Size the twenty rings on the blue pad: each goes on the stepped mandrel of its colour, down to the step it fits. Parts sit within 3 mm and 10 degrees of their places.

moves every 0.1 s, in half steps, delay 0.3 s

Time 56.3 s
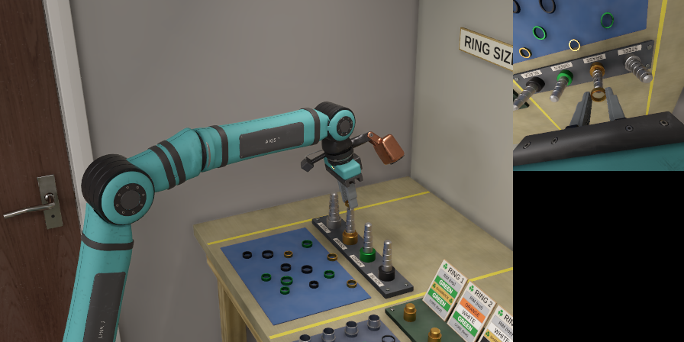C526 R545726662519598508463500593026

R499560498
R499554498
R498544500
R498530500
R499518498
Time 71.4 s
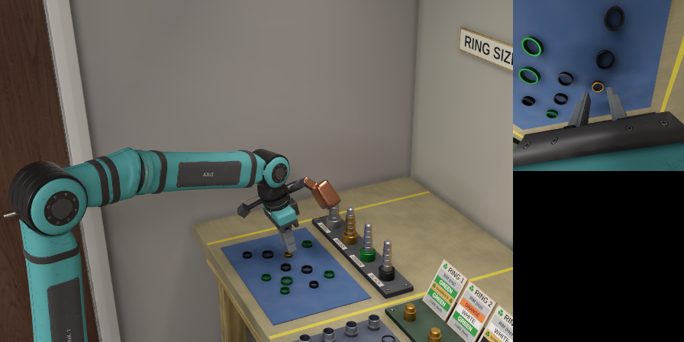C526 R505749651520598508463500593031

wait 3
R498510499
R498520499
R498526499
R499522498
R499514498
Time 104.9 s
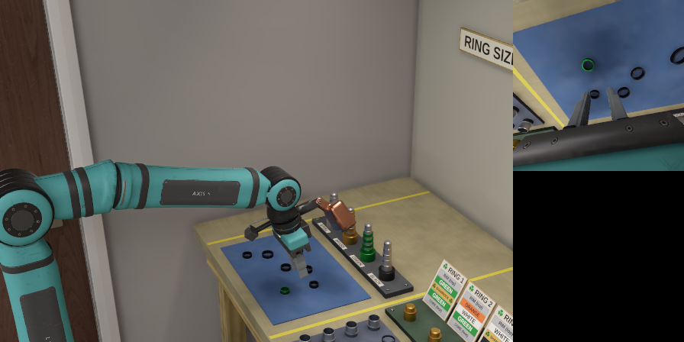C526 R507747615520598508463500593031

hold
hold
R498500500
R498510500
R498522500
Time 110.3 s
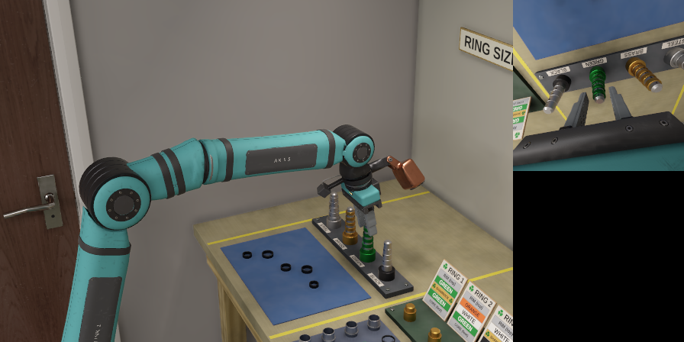C526 R553731640519598508463500593038

R387510492
R377520506
R377532522
R377538531
R378542535
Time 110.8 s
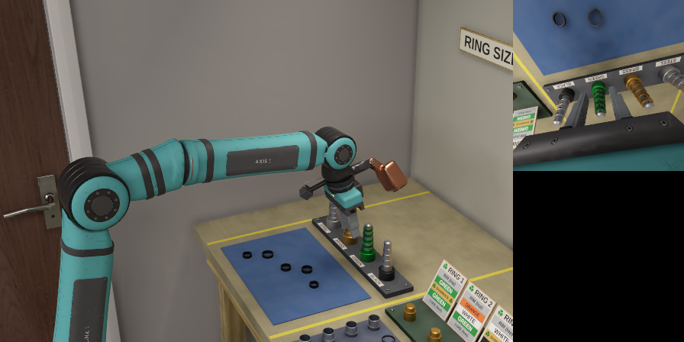C526 R538732638520598508463500593038

R379544537
R381546540
R384544541
R394540537
R410534531
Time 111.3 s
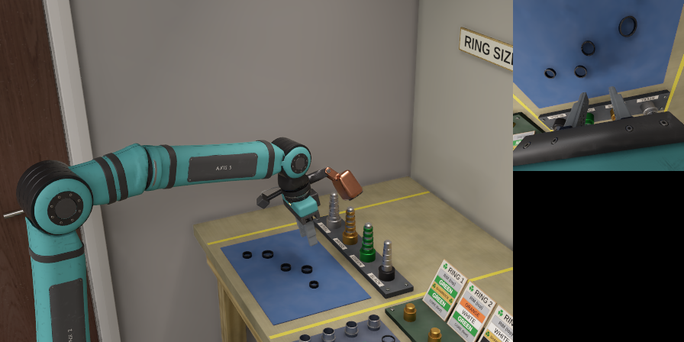C526 R513740645520598508463500593038

R433524522
R453516513
R474508506
R487502501
hold
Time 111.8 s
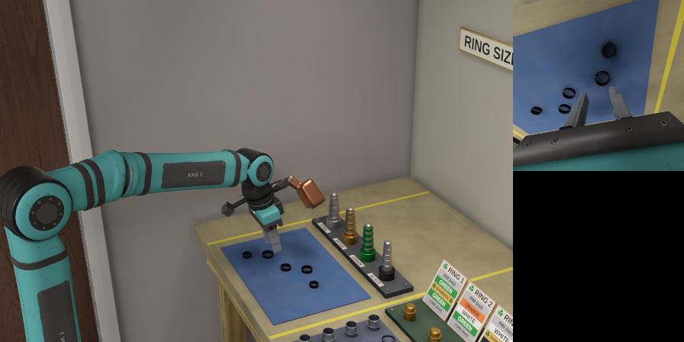C526 R494748652520598508463500593038

hold
R499510498
R499520498
R498528500
R498522500
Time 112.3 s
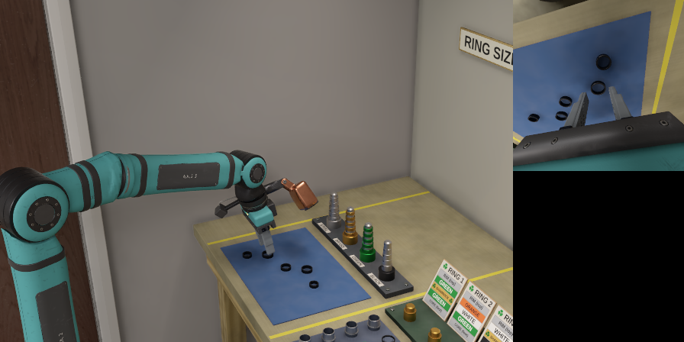C526 R492750652519598508463500593038

R498514500
hold
hold
hold
R500498498500500500483
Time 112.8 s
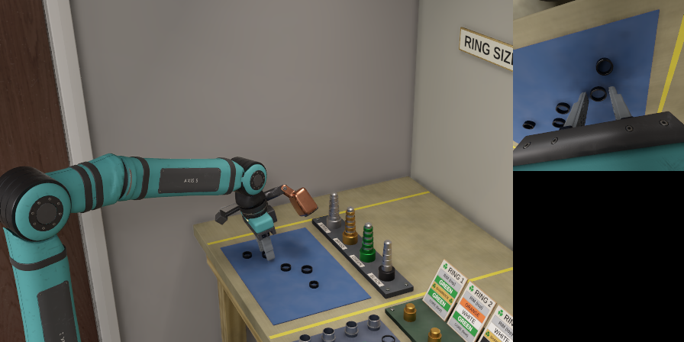C526 R492754652519598508463500593038

hold
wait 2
R499494498
R499480498
R505462495500500500490
R531438483
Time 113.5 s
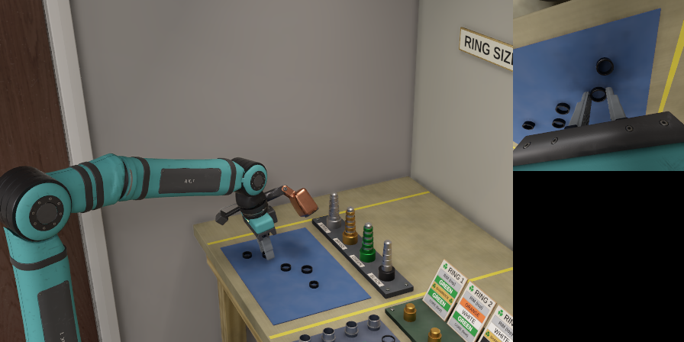C526 R492754652519598508463500593028

R559422470
R588418457
R604422449
R616432443
R621440441
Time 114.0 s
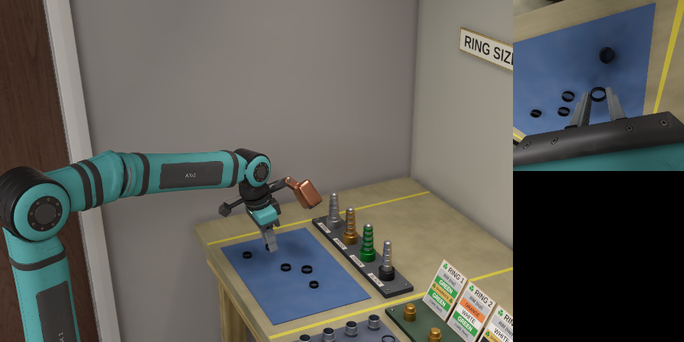C526 R500743649519598508463499593028

R623448439
R623454439
R623458439
R626464438
R628470436
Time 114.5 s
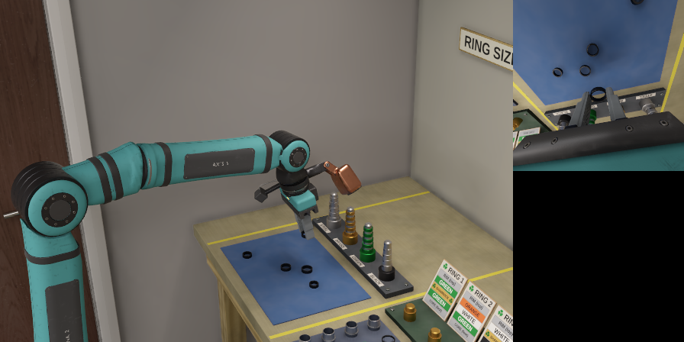C526 R522731638519598508463499593028

R628476438
R619482442
R604488449
R579494461
R552496474
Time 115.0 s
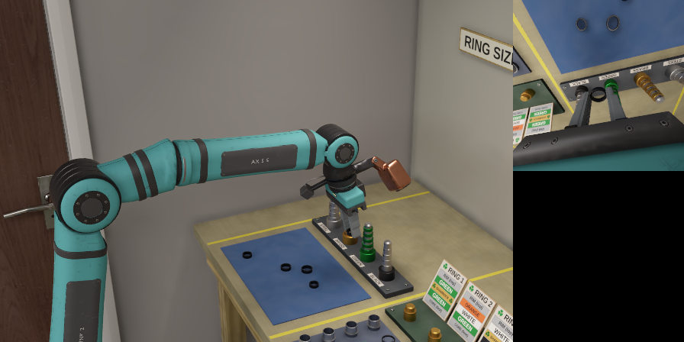C526 R548725626519598508463499593028

R526496486
R510498494
hold
hold
hold
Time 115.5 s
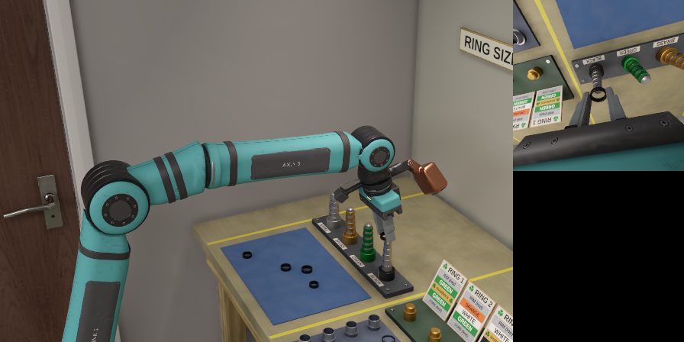C526 R562724619519598508463500593028

R496508499
R496522499
R496544499
R498560500
R498572500
R498572500
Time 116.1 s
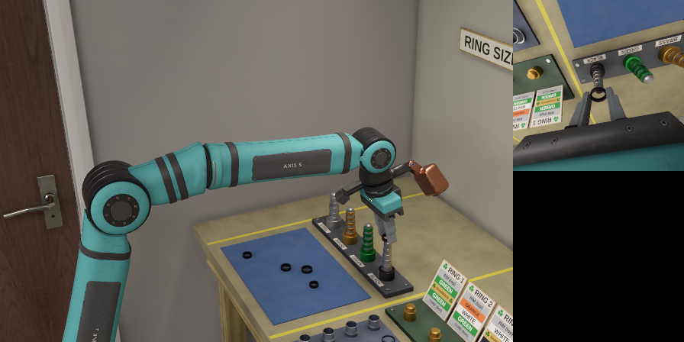C526 R562727619519598508463500593028

R498564500
R498554500
R499540498
R498526500
hold
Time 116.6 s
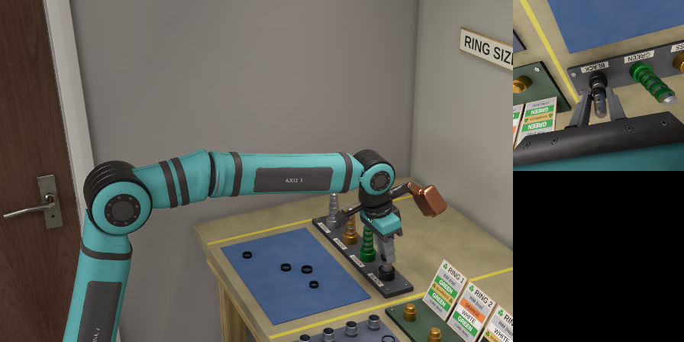C526 R562741619519598508463499593028

hold
hold
R499498498500500500510
R499498498500500500508
hold
